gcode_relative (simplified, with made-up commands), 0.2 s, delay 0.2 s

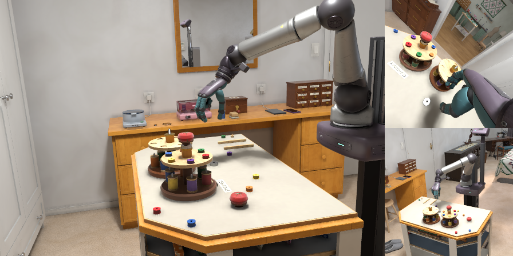R 553 -81 191, -1 0 -100, 99 16 -1, 44, tips 15 17 125, 24 76 126, 7 76 125, -10 40 66, -21 39 59. Base. Camera 852 1077 432, -19 -96 -23, -98 20 -5

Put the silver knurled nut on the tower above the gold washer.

G91 G1 X0.3 Y0.1 Z-37.0 A0.5 B0.0 C3.4 S42.7
